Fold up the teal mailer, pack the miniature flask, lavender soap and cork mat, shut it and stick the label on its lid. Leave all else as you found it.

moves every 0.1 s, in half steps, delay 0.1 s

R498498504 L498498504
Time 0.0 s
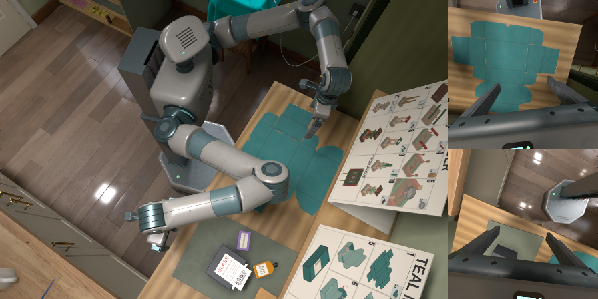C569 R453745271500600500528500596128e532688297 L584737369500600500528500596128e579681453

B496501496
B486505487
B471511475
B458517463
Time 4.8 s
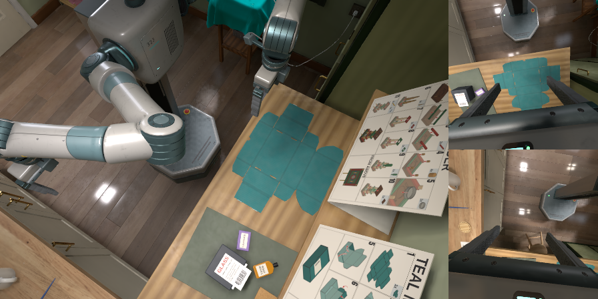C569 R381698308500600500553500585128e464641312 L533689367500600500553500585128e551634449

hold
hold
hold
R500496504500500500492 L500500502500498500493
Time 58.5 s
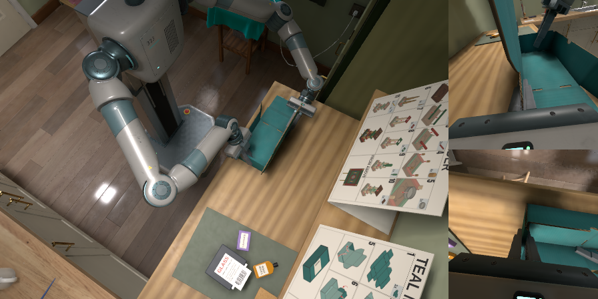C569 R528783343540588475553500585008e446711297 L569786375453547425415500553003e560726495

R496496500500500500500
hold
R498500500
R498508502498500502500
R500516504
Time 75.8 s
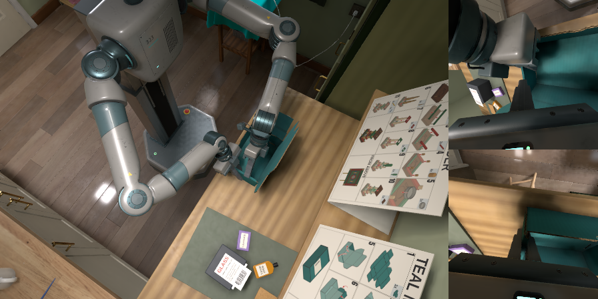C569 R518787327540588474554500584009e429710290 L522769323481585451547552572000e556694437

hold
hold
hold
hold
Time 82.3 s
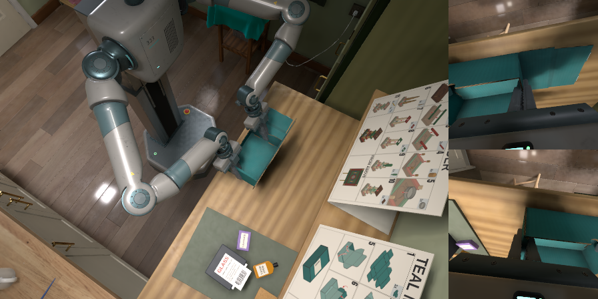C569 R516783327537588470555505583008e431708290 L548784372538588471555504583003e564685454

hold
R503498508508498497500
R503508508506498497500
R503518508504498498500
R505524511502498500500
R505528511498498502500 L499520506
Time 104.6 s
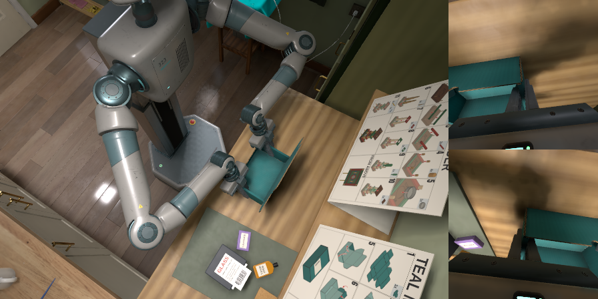C569 R524787307539588474555500584009e438711266 L554784353541588475554499584009e574710439

hold
R502502504500498500521 L498502502500500502521
hold
hold
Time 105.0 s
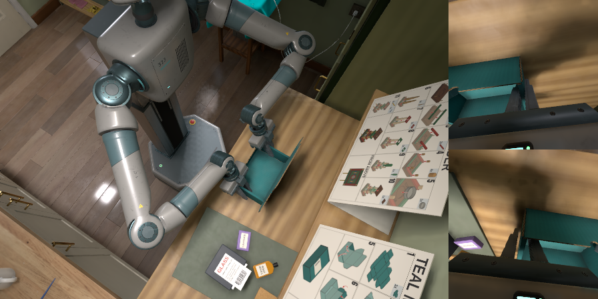C569 R524788308539588474554500584030e438712267 L553785353540588474554500584023e574711439

L500500504
R498488502 L500494504
R498450504 L498466504
R498406502 L500436504
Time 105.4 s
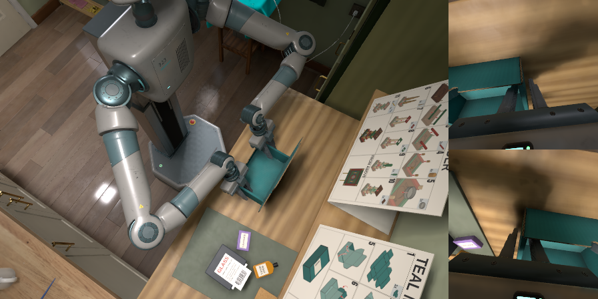C569 R524786308539588474554500584030e438711266 L553784353540588474554500584030e574710439

R498374500500502500500 L500410502
R494366497502506500500 L501400506
R485388488506514499500 L503400510
R477418475512526499500 L508408519500498502503
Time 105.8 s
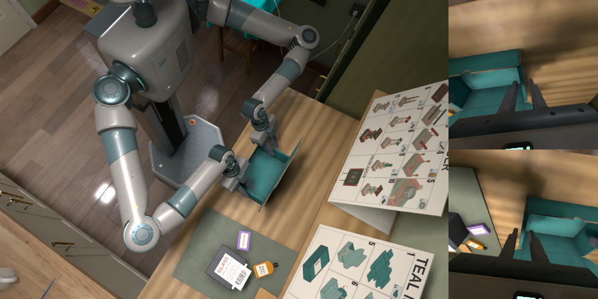C569 R523769307539588474555500583030e438703264 L553772353540588474554500584030e576704439

R470452462516536498500 L511428526497494508500
R468472452520542498503 L515448530494488513503
R470486446523546497500 L514468532492484519500
R475490443523548497506 L512482532491480523504
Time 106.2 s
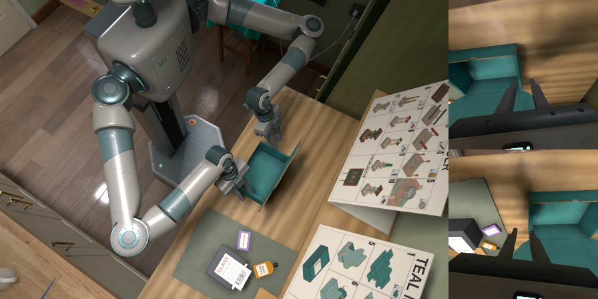C569 R519761301536590475570492571033e433698262 L555761357537589474551504586036e578696443

R479494439523548497500 L509492529489480525500
R485494438522548499505 L509496529489478527504
R492498435522548499500 L509496529489478527500
R496498435522548499505 L509496529489478527504
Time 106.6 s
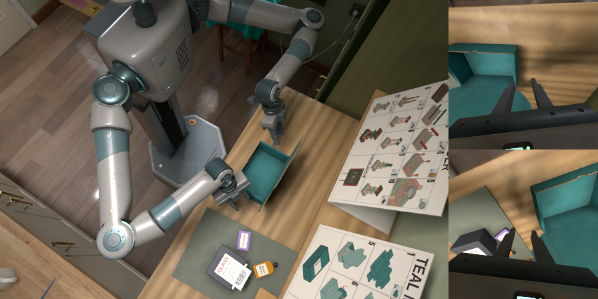C569 R516760291531593478585483549044e424697260 L557759361527592473540515590044e580697452

R502502434522548499500e476492495 L509496529489478527500
R504502432522548499505 L509496527489478527503
R510504431523548497500 L509494527487478527500
R512506431522548499506 L509494527487478527504
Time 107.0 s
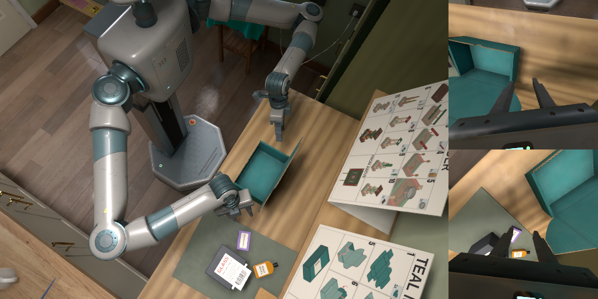C569 R516761280526595483595478523054e420696260 L559759365517594470526525593051e581699462

R518508432522546499500 L509494527489478527500
R520510432522546499505 L509494527489478527504
R525512430522546499500 L509496527489478527500
R527514431522548499505 L509494527489480527503
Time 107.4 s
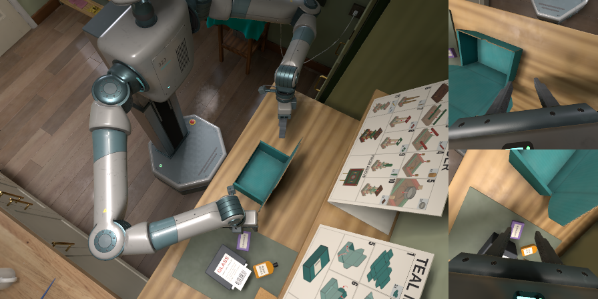C569 R519762269523597489597476495065e420696260 L560758369507593465510534594059e580701472

R529514431522548499500 L509494527487478525500
R528516433522548499503 L509494527487478525504
R530516435522548501500 L509494527487478527500
R532518435520548500500 L509492527489478527504
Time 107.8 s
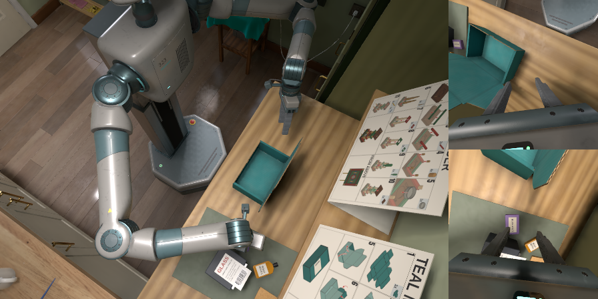C569 R524765256521598497591479463073e425698261 L562757374498591459492541591066e578704485

R534518436520548500500 L511492526489478527500
R534518438520548500500 L509492525489480525500
R534520440522548501500 L508494519492486519500
R533522444520548500500
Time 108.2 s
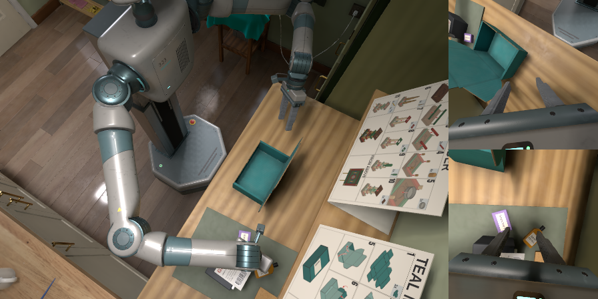C569 R529768247520598503580485442073e430700262 L563757377491588453477544587070e577705492

R533524446520548500500
R533524448520548500500
R530524449520548500500
R529522457520546500500
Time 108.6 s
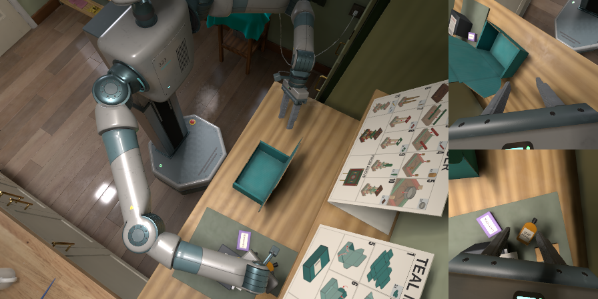C569 R535772238521597509562494421073e440702264 L564756378489587452474544586070e576705495

R520514470512534501500
R512506485506520501500
hold
R498498500
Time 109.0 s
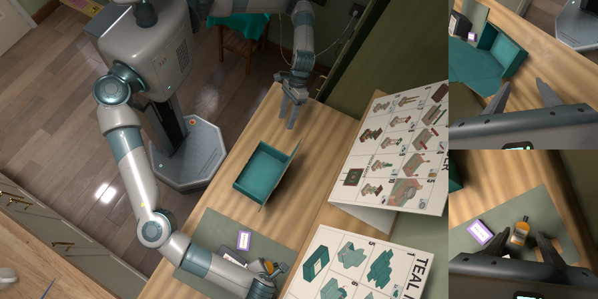C569 R538775233522597513547501412073e449703268 L564756378489587452474544586070e576705495

hold
hold
hold
hold
L498500502
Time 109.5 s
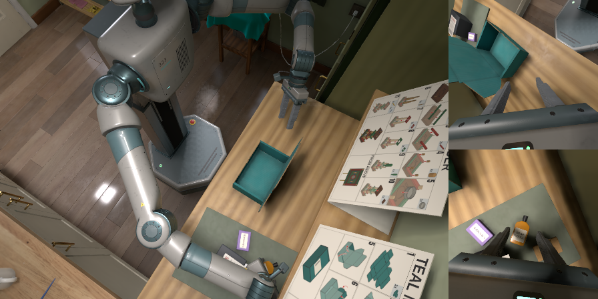C569 R538775233522597512546501411073e449703268 L564756378489587452474544586070e576705495

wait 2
R495512505500510500500
R493528507500518498500
R489542511500526498500
R489546511500528498496
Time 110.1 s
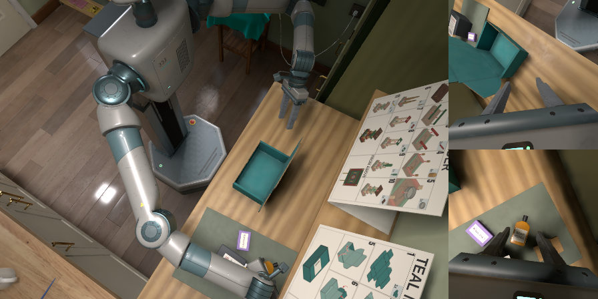C569 R538777233523597511543501410073e448704267 L564757378489587452474544586070e576705495

R491544509
R493538505498512500496
R498524504
R500512504
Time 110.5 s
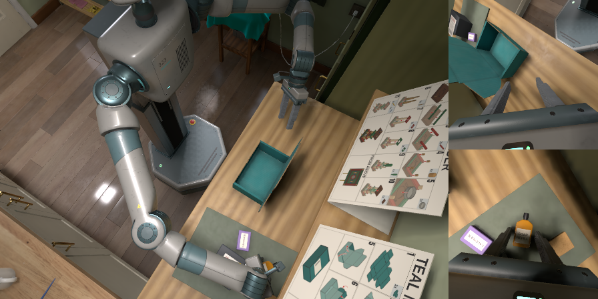C569 R536785234525597508531500405065e444708267 L564756378489587452474544586070e576705495

hold
R498500502500500500496
R498498502
R498498502500500500496
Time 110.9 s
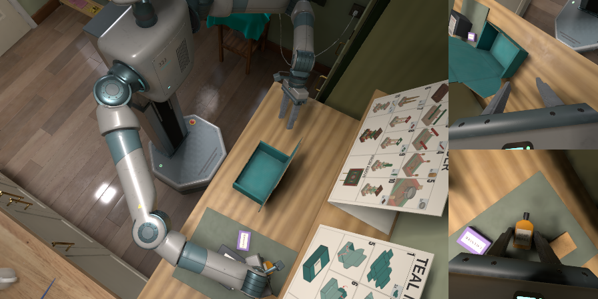C569 R536786234525597508531500405061e444709267 L564757378489587452474544586070e576705495

hold
R500498502500500500496
hold
R498498502500500500496
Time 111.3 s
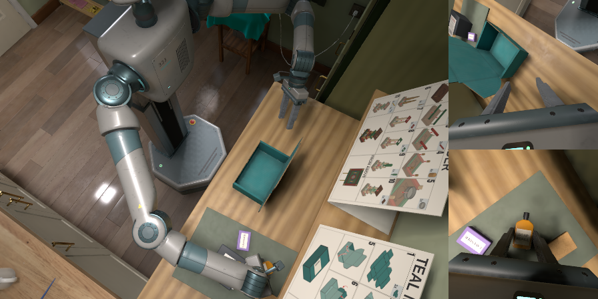C569 R536786234525597508531500405053e444709267 L564756378489587452474544586070e576705495

hold
R498496504500500500496
hold
R498496502500500500496
hold
R498496502
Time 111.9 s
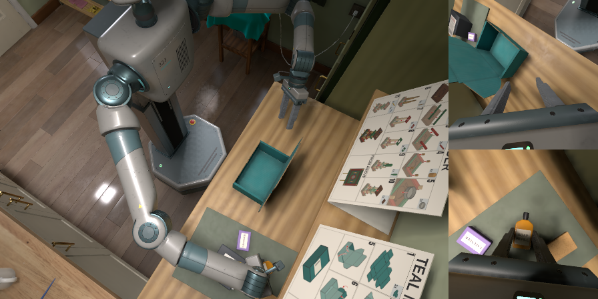C569 R536786234524597508531500405048e444709267 L564756378489587452474544586070e576705495

hold
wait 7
R490456517498506500500
R482414532498512500500
R470380551496518500500
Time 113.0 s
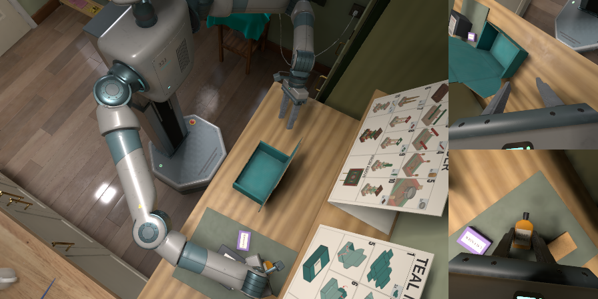C569 R536786235524597508530500405048e443709267 L564757378489587452474544586070e576705495

R462372566496522500500
R458376578496526500500
R457384587496528500500
R456392595496530500500
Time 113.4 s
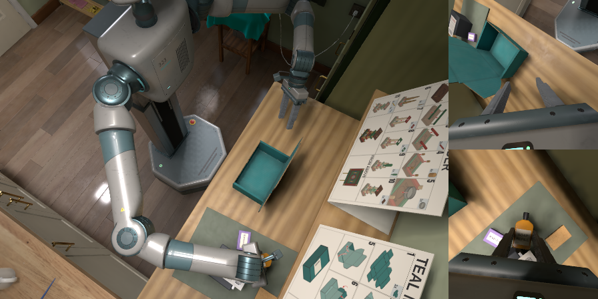C569 R531767243525597502520497402048e431701262 L564756378489587452474544586070e576705495

R455402605496532500500
R454414613496532500500
R455428623496534500500e481472494
R458444632498534498500
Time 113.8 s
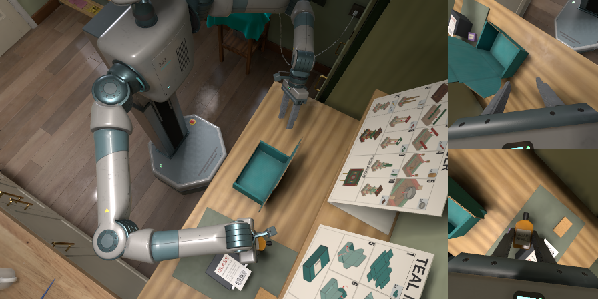C569 R525751259526596495503494400048e422695260 L564757378489587452474544586070e576705495

R461458636498534498500
R467476643500532498500
R474492646500532500500
R484508647500530500500
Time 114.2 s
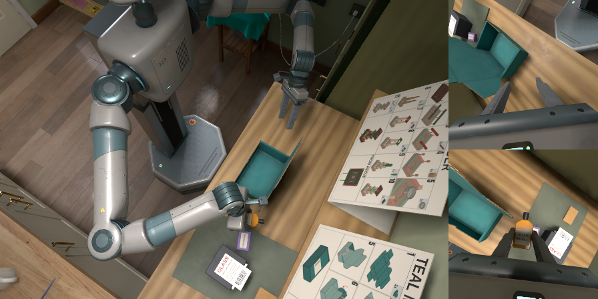C569 R519744279526596488484492402048e422692260 L564756378489587452474544586070e576706495

R494520646500530498500
R507532646502528498500
R519542641504526498500e618540538
R532550637504524498500e625546547
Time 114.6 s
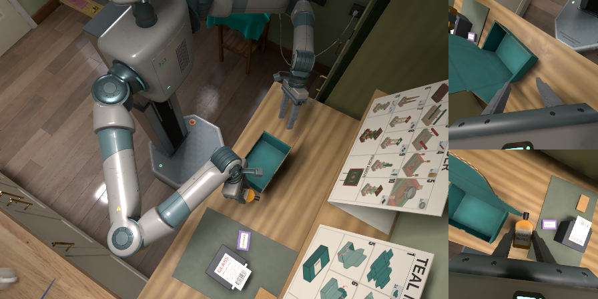C569 R518746302524596484468492406048e435696262 L564757378489587452474544586070e576706495

R545554630506524499500e628550558
R558556624506522497500e625556567
R571556615508520497500e620554575 L498498502
R584558605508518497500
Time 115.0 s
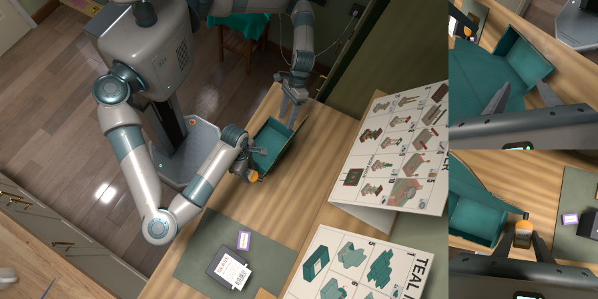C569 R526756325522596483454495411048e460706273 L564757378489587452474544586070e576705495

R591558594508516497500
R584570575506512499500
R568584555504508498500
R543608529
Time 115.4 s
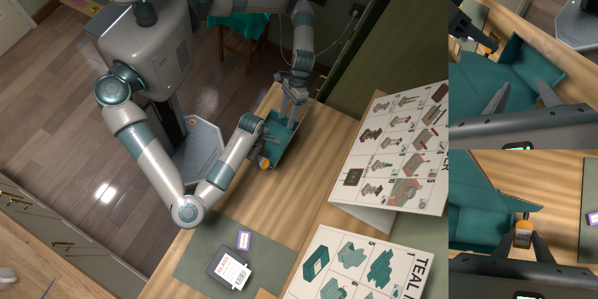C569 R540766339521597485447499415048e474714285 L564757378489587452474544586070e576705495

R521622513502502498500
R502620500
R498594496
R497562494500500500500
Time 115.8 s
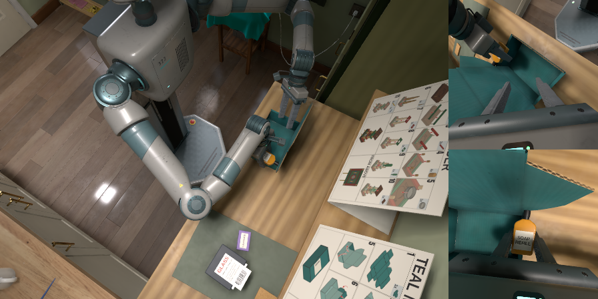C569 R544780342522597486445500416048e474721288 L564756378489587452474544586070e576705495

hold
hold
hold
hold
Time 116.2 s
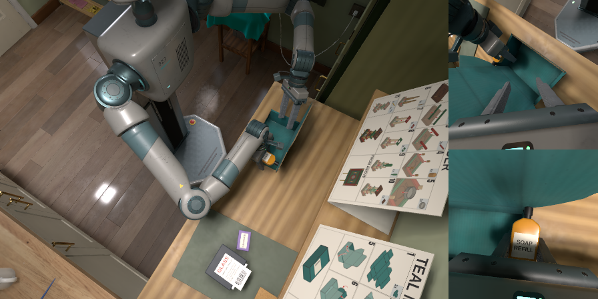C569 R544786342522596486445500416048e472724289 L564757378489587452474544586070e576705495

R496498500 L506500535500498504500
R498488502 L514502570501494508500
R497486506500496500500 L518506585502488518500
R497486508500494500500 L515506576503484529500
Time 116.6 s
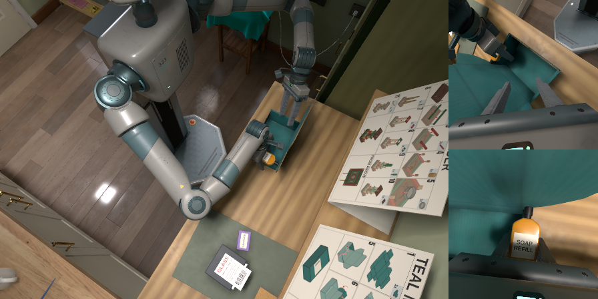C569 R544786343522597486446500416048e473724289 L566757386487587452470543585070e573705503

R495490509500492500500 L511510556504480537500
R493496505500492500500 L509514541505476543500
R496500503500492500500 L510514533505476545500
R496504502 L510516531507474545500
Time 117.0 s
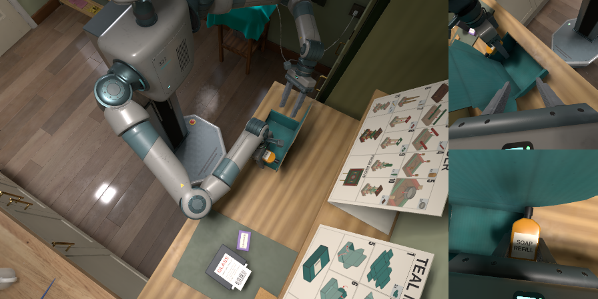C569 R544785344522597487449500414048e473724289 L568759393476584452454534582070e571705509

R498506500 L512514532505474545500
R496506500 L510512531505474545500
R496504500 L512512532505474545500
L513514530505474545503
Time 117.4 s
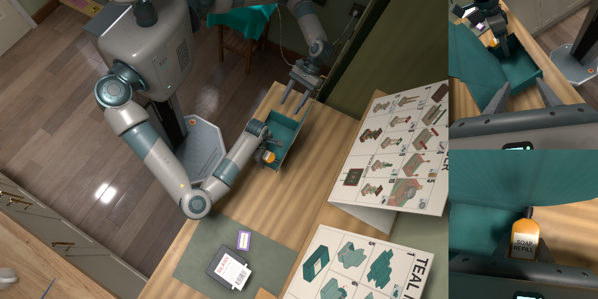C569 R544786344522597487450500413048e473724289 L570761398463578450437518575070e569706513

L513524526499472542500
R498500500500500498510 L511536522493470537500
R498498500 L512554516484468530500
L513568508479466524503
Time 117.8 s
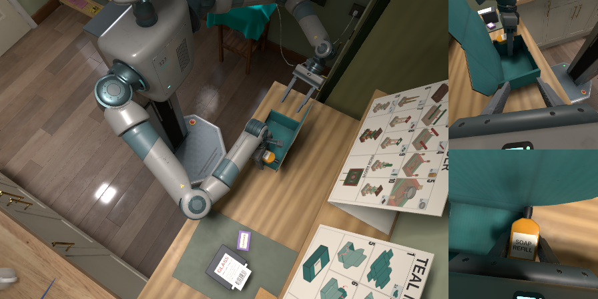C569 R544786344523596487450500413058e473724289 L573766402454568443424502564073e566710516

L507586493477470519500e468554518
L497592477480476516500
R498500498500500500496 L493572475485486508500
R498500498
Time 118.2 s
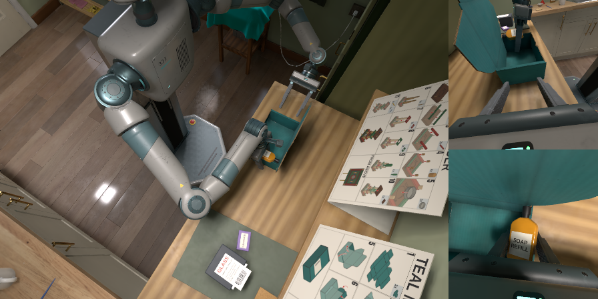C569 R544786344523596487450500413053e472724289 L573780401457554428414500551076e560720519

R496500498500500500495
R496498500 L496500498500498500500
L496498500
hold
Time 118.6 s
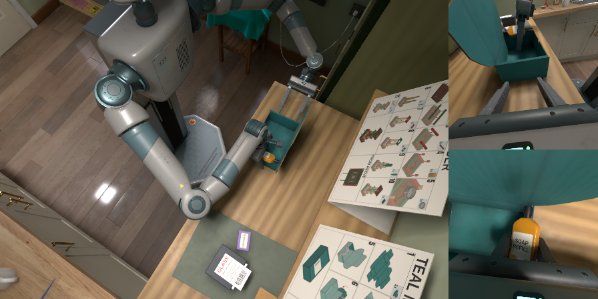C569 R544786344523596487450500413050e472724289 L573782400458553426413500550076e560721519

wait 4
R496498498 L496496498
hold
hold
L496496498
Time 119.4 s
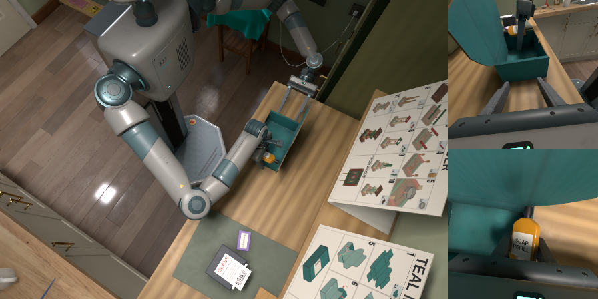C569 R544786344523596487450500413050e472724289 L573782400458553426413500550076e560721519

hold
hold
hold
R498498500500500500496
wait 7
R494492499
R490482503
R481474508e505484495
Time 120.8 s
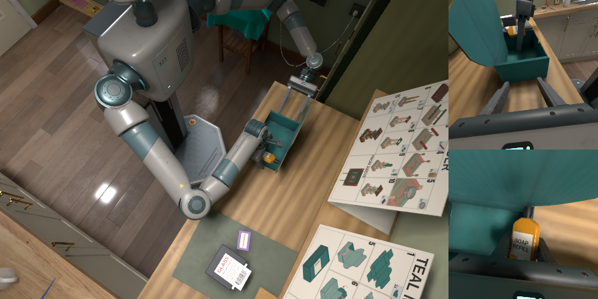C569 R544786344523596487450500413049e472724289 L573782400458553426413500550076e560721519

R474474513
R468480516
R463488520
R461494519
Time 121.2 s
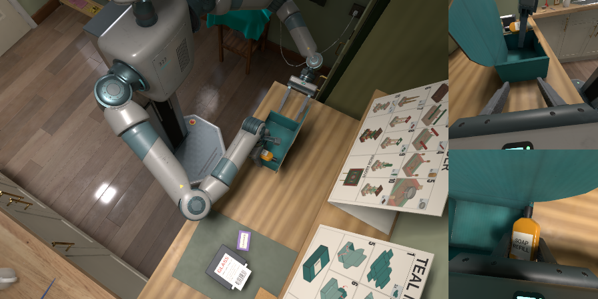C569 R541783346523596487450500413049e472722288 L573782400458553426413500550076e560721519

R459498521
R466502518
R476508511
R487514505
